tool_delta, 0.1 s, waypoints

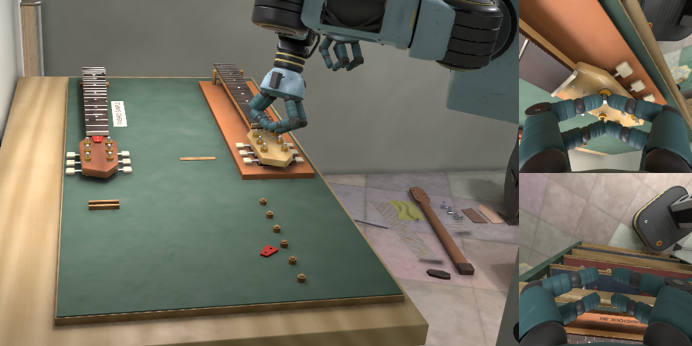R 222 472 1716, 0 100 0, 36 0 -93, 13, tips 19 -15 109, 19 15 109, -19 14 109, -19 -14 109. L 57 515 1370, -18 93 -32, 87 0 -50, 4, tips 19 9 110, 19 -11 109, -19 -6 107, -19 6 107. Base. Camera 574, 3 40 92, 100 -7 0

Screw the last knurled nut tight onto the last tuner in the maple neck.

R499500500501500500501t500500500i500500500m500500500r500500500 L507485497534500584496t500494496i500509494m500504497r500495497 B500499500
